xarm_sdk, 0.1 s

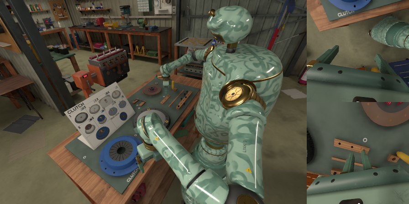R 354 -376 84, 0 0 -100, 7 -100 0, 22. L 344 351 207, 0 0 -100, -79 -62 0, 110. Base. Camera 266 664 750, 16 -79 -59, -99 -15 -7
right.set_servo_cartesian([354.1, -375.7, 84.2, -179.8, -0.2, 3.9])
right.set_gripper_position(170)
left.set_servo_cartesian([343.7, 350.7, 207.2, 180.0, 0.4, -52.0])
left.set_gripper_position(850)
base.move(0.0, 0.0, 0.0)

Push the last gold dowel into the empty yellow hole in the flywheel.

right.set_servo_cartesian([341.9, -396.2, 78.9, -179.9, 0.0, 3.9])
left.set_servo_cartesian([344.0, 350.9, 206.9, 180.0, 0.4, -52.0])
base.move(0.1, 0.0, 0.0)
